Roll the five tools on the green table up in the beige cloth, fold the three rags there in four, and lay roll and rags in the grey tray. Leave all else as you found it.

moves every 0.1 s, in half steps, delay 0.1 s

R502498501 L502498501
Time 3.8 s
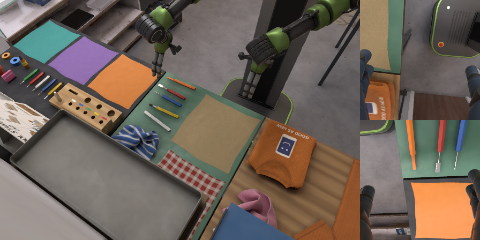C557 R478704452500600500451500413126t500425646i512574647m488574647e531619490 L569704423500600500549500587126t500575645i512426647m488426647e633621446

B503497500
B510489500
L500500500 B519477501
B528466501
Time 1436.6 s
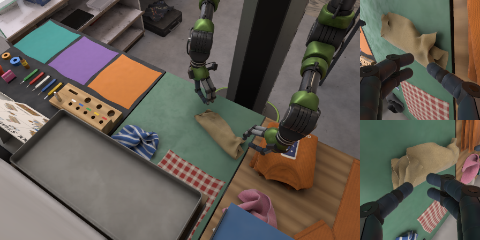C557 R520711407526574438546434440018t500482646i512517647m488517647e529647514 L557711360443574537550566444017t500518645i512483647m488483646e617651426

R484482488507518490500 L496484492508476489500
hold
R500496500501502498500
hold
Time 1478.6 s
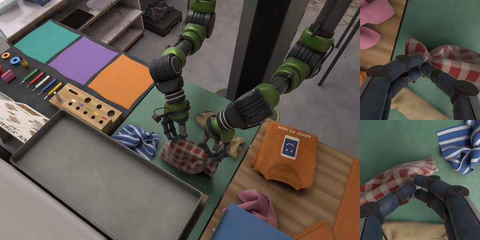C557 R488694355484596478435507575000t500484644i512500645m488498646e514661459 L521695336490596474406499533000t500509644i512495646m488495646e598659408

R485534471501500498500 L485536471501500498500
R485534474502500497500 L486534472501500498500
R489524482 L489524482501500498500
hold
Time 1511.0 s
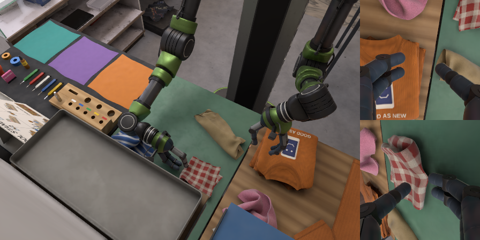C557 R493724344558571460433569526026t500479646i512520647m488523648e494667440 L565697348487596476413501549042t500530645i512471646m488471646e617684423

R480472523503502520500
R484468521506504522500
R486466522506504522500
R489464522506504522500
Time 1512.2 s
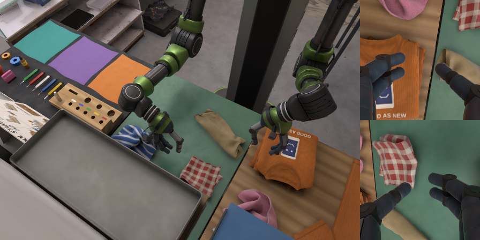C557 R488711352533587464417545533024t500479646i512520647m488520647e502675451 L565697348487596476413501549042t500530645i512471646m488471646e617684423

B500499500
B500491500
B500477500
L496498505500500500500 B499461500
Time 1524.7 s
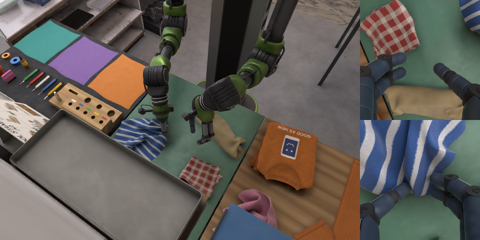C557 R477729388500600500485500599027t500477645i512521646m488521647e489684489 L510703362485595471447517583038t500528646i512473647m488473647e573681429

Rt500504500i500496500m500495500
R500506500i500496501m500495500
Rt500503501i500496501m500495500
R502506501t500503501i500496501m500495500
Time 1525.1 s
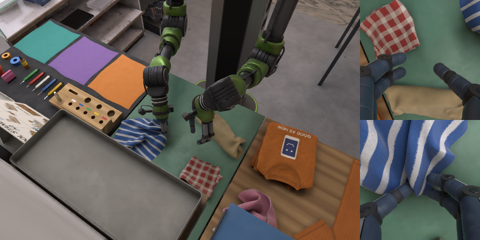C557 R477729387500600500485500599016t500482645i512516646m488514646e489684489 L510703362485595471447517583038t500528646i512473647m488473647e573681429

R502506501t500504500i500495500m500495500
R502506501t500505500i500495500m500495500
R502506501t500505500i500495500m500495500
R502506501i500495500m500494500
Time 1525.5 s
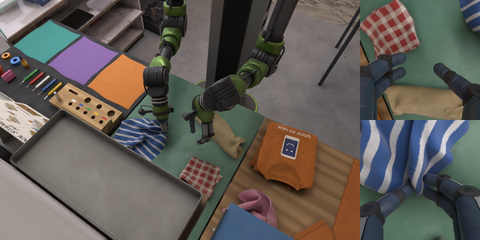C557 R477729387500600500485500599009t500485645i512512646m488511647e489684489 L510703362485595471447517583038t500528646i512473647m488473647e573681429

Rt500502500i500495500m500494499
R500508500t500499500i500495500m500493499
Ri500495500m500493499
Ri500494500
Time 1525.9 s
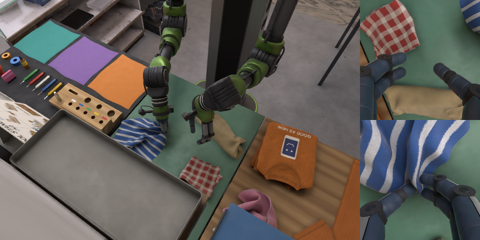C557 R477729386500600500485500599004t500486646i512507647m488507647e489683488 L510703362485595471447517583038t500528646i512473647m488473647e573681429

Ri500494500m500494499
Rt500501500i500499500m500498499
Rt500508497i500496497m500494497
Rt500513495i500492495m500490495
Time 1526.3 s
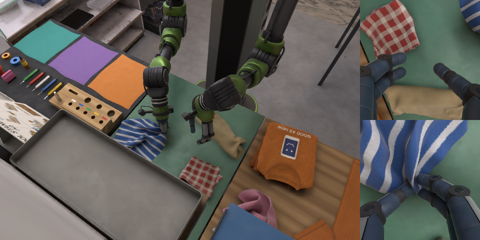C557 R477729386500600500485500599002t500485646i512503647m488504647e489683488 L510703362485595471447517583038t500528646i512473647m488473647e573681429

Rt500516493i500489494m500487494
R502506504i500489495
hold
R502502507
R503496512
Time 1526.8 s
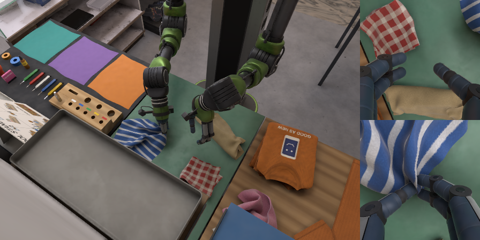C557 R477729386500600500485500599000t500488644i512503646m488503646e489684488 L510703362485595471447517583038t500528646i512473647m488473647e573681429

R504490521500498500500
R506484525
R507480528500496500500
R506478525
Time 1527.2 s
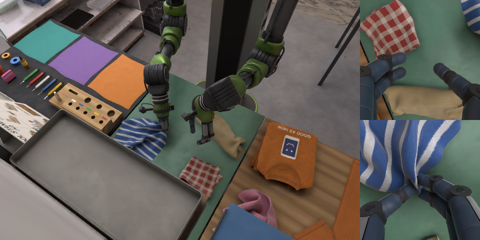C557 R477728389500600501484499599000t500488644i512503646m488502647e489684490 L510703362485595471447517583038t500528646i512473647m488473647e573681429

R506478525500496500500
R505478524
R504482521
R503488512500498500500
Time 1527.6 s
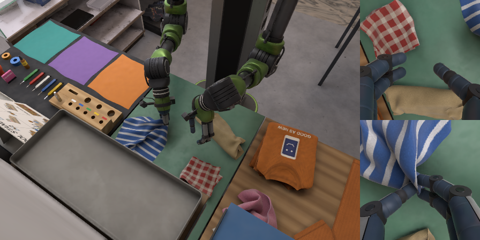C557 R478724394500600500482500598000t500488644i512503646m488502647e490684494 L510703362485595471447517583038t500528646i512473647m488473647e573681429

R502494507
hold
hold
R503500520 L488500513501502498500
R505498536500498500500 L475502523504504495500
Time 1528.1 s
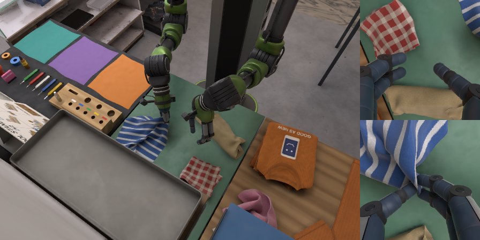C557 R479723394500600500481500598000t500488644i512503646m488502647e490685495 L510703362485595471447517583038t500528646i512473647m488473647e573681429

R507500550 L463504532505506494500
R506498552 L459504534506506495500
R506500552500498500500 L459504534506506495500
R506498552500496500500 L460506533506506495500
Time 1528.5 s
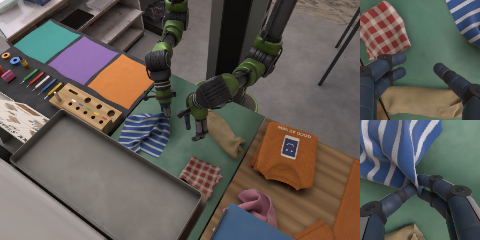C557 R480723402500600500480500598000t500488644i512503646m488502647e492685504 L504704367488596474450516585038t500528646i512473647m488473647e569680428

R506500552 L462508534506506495500
R507500553500496500500 L462508534506506495500
R507500553 L463506535505506496500
R507500553500496500500 L463506535
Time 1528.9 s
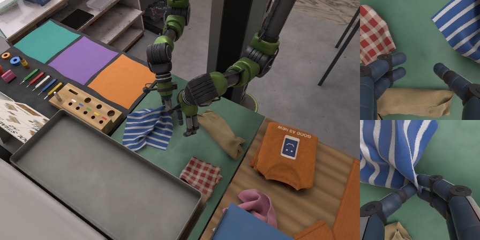C557 R480723411500600500478500598000t500488644i512503646m488502647e493685513 L497705373490597479454515587038t500528646i512473647m488473647e566679428

R507500553 L463508535503504500500
R507500553500496500500 L463510535503504500500
R507502553 L463512535504506498500
R507502553500496500500 L463512535
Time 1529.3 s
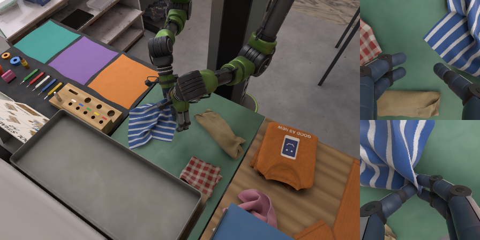C557 R481723419500600500476500597000t500488644i512503646m488502647e495684519 L491707378491598480456514589038t500528646i512473647m488473647e564679429

R507502553 L463512535502504497500
R507502553500496500500 L465512533501504498500
R509504554 L465512536501506498500
R509504552500496500500 L467512533503506500500
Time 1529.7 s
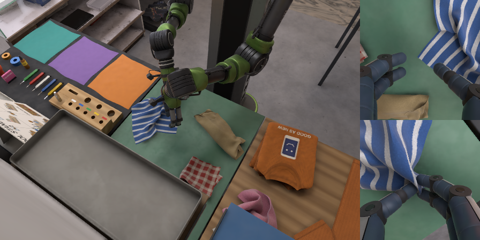C557 R483724429500600500474500597000t500488644i512503646m488502647e498681531 L484709385492598482459513590038t500528646i512473647m488473647e560678430

R505502536 L477508523
R503500520 L489504512
L499500504500500500500
hold
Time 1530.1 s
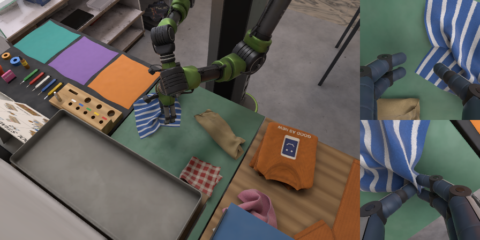C557 R483724435500600500473500596000t500488644i512503646m488502647e500680535 L480711388492598483461512591038t500528646i512473647m488473647e559678430

hold
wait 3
R503500500
hold
hold
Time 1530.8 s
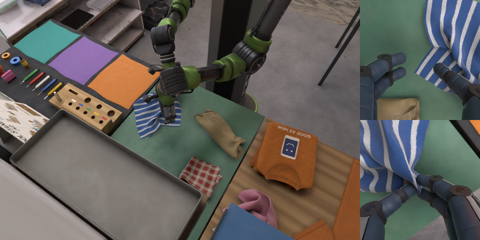C557 R483724435500600500473500596000t500488644i512503646m488502647e499680535 L480711388492598483461512591038t500528646i512473647m488473647e559678430

R502500501
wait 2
L507506508501502498500
L514514515504506498500
L517522520505510496500
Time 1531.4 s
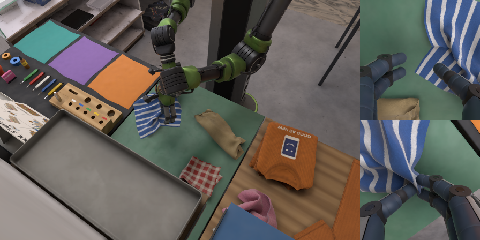C557 R483725435500600500473500596000t500488644i512503646m488502647e499680535 L481712389493598484462512592038t500528646i512473647m488473647e559678430

L519524522506510495500
L519526522506510495500
L517528520506510495500
L516528519505510496500
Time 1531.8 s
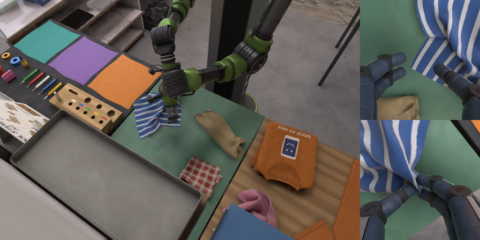C557 R483725435500600500473500596000t500488644i512503646m488502647e499680535 L484717393495599488468509594038t500528646i512473647m488473647e561679432

L513530520506510495500
L514532521509510494500
L514534521510512493500
L513534520512512494500
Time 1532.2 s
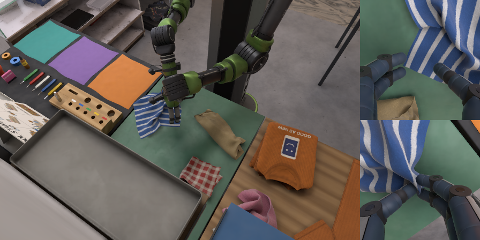C557 R483725435500600500473500596000t500488644i512503646m488502647e499680535 L486722396497600493474506596038t500528646i512473647m488473647e562679432

L509536514512512494500
L506538509
L502536504504504498500
L502524501
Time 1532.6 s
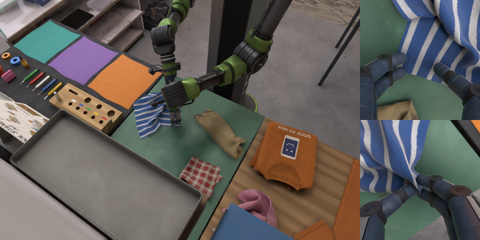C557 R483725435500600500473500596000t500488644i512503646m488502647e499680535 L487729398500600499480501598038t500528646i512473647m488473647e561679432

hold
hold
hold
hold
L503508502t500496500i500505500m500505500
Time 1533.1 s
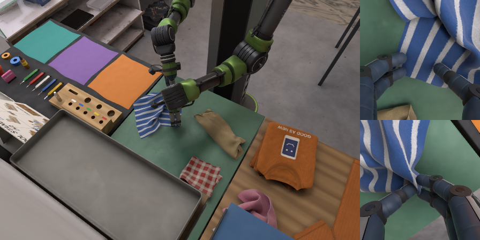C557 R484725435500600500473500596000t500488644i512503646m488502647e499680535 L487729398500600499480501598037t500528645i512473647m488473646e561679431

L502508504
hold
L502508504t500496500i500505500m500505500
L504508505t500496500i500504500m500504500
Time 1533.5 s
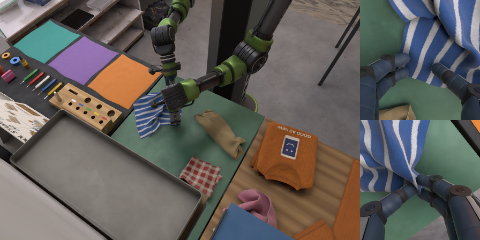C557 R483725435500600500473500596000t500488644i512503646m488502647e499680535 L487729399500600499480501598029t500524645i512478646m488478646e561679432

L502506507i500504500m500504500
Lt500496500i500504500m500504500
L502506504t500496501i500504501m500504501
L502506504i500504501m500504501
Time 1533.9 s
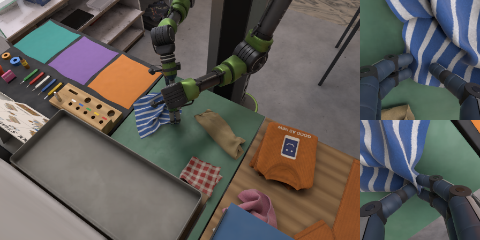C557 R483725435500600500473500596000t500488644i512503646m488502647e499680535 L487729399500600499480501598020t500520645i512483646m488483646e561679432

L504506505t500496500i500504500m500504500
L502508507t500495500i500505500m500505500
Li500505500m500505500
Lt500496500i500505500m500504500
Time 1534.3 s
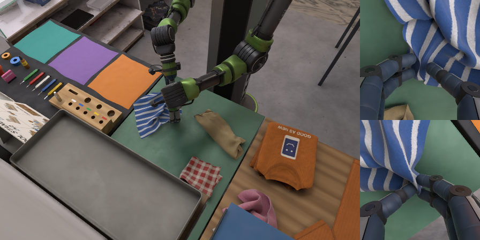C557 R483725435500600500473500596000t500488644i512503646m488502647e499680535 L487729400500600499480501598010t500515645i512488646m488488646e561679432

L504506505t500496500i500504500m500504500
L502506507i500504500m500504500
Lt500497501i500504501
Lt500496500i500504500m500504500
